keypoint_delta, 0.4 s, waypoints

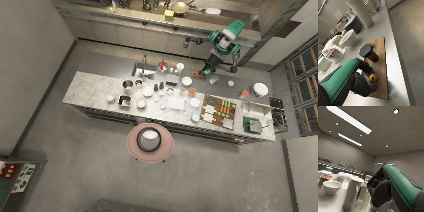R 519 1641 1656, -12 55 -83, -42 -78 -46, 0, tips 21 44 80, 18 48 125, 6 43 75, -10 40 66, -22 39 60. L 883 1901 1364, 0 100 0, 95 0 30, 22, tips 15 -27 124, 23 -66 125, 7 -63 125, -10 -40 60, -21 -40 54. Base. Camera 1925, 5 93 37, 100 -5 0

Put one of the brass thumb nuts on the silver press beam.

R500500500t500500500i499500500m501500499r500500501l500500500 L499466500486500495515500503t501491498i499506498m500504499r500500498l500500499 B500500500
